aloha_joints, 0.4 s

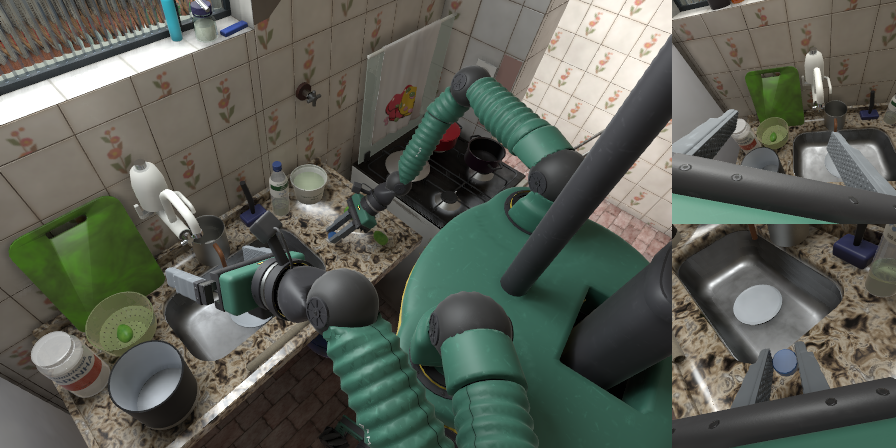R joints 35 83 26 104 122 21 -28, 514 -100 910, 44 55 -71, 78 -62 0, 28. L joints 126 81 129 144 -80 53 -172, 403 357 1398, 84 1 -54, -22 -90 -37, 110. Torso joints 872. Base. Camera 85 520 1906, 35 -52 -78, -79 -61 5
[2.206, 1.407, 2.260, 2.515, -1.399, 0.918, -3.008, 1.00, 0.602, 1.455, 0.462, 1.812, 2.136, 0.375, -0.482, 0.26, 0.872, 0.000, 0.000, 0.000]

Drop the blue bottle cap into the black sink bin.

[2.206, 1.407, 2.260, 2.515, -1.398, 0.918, -3.009, 1.00, 0.583, 1.428, 0.462, 1.837, 2.170, 0.385, -0.487, 0.00, 0.872, 0.000, 0.000, 0.000]
